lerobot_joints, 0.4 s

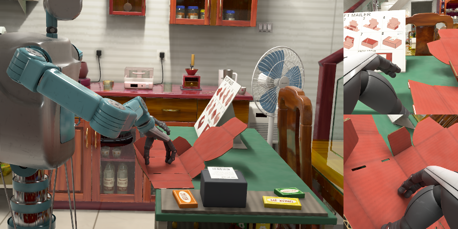R joints 73 20 -90 107 33 -71 63, 459 20 19, -3 -2 -100, 87 49 -3, 66, tips 15 7 125, 21 87 125, 3 89 125. L joints -24 38 3 128 0 -22 80, 431 278 45, 56 -51 -65, -82 -45 -35, 96, tips 11 14 122, 21 -106 124, 4 -106 126. Torso joints 266. Base. Camera 565 -1669 510, -4 98 -19, 100 4 4
{"right_j1.pos": 73.0, "right_j2.pos": 19.9, "right_j3.pos": -89.7, "right_j4.pos": 106.6, "right_j5.pos": 33.0, "right_j6.pos": -71.2, "right_j7.pos": 63.2, "right_grip.pos": 69, "right_thumb_x.pos": 15.4, "right_thumb_y.pos": 7.0, "right_thumb_z.pos": 124.7, "right_index_x.pos": 20.7, "right_index_y.pos": 87.2, "right_index_z.pos": 125.3, "right_middle_x.pos": 2.9, "right_middle_y.pos": 88.9, "right_middle_z.pos": 125.1, "left_j1.pos": -24.2, "left_j2.pos": 37.7, "left_j3.pos": 2.6, "left_j4.pos": 128.5, "left_j5.pos": -0.2, "left_j6.pos": -21.8, "left_j7.pos": 79.6, "left_grip.pos": 100, "left_thumb_x.pos": 11.5, "left_thumb_y.pos": 13.8, "left_thumb_z.pos": 121.9, "left_index_x.pos": 21.2, "left_index_y.pos": -105.6, "left_index_z.pos": 124.2, "left_middle_x.pos": 4.1, "left_middle_y.pos": -106.1, "left_middle_z.pos": 125.7, "t1.pos": 266.4, "forward.pos": 0.0, "left.pos": 0.0, "turn_left.pos": 0.0}

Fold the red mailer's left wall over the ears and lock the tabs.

{"right_j1.pos": 72.6, "right_j2.pos": 19.5, "right_j3.pos": -90.1, "right_j4.pos": 104.7, "right_j5.pos": 34.7, "right_j6.pos": -70.6, "right_j7.pos": 62.1, "right_grip.pos": 72, "right_thumb_x.pos": 15.4, "right_thumb_y.pos": 6.8, "right_thumb_z.pos": 124.7, "right_index_x.pos": 20.3, "right_index_y.pos": 86.8, "right_index_z.pos": 125.4, "right_middle_x.pos": 4.1, "right_middle_y.pos": 94.5, "right_middle_z.pos": 127.1, "left_j1.pos": -6.8, "left_j2.pos": 49.8, "left_j3.pos": -5.3, "left_j4.pos": 132.9, "left_j5.pos": 21.3, "left_j6.pos": -40.5, "left_j7.pos": 90.1, "left_grip.pos": 100, "left_thumb_x.pos": 17.9, "left_thumb_y.pos": 10.5, "left_thumb_z.pos": 123.5, "left_index_x.pos": 21.1, "left_index_y.pos": -105.6, "left_index_z.pos": 124.3, "left_middle_x.pos": 4.2, "left_middle_y.pos": -106.3, "left_middle_z.pos": 125.6, "t1.pos": 266.4, "forward.pos": 0.0, "left.pos": -0.2, "turn_left.pos": 0.0}
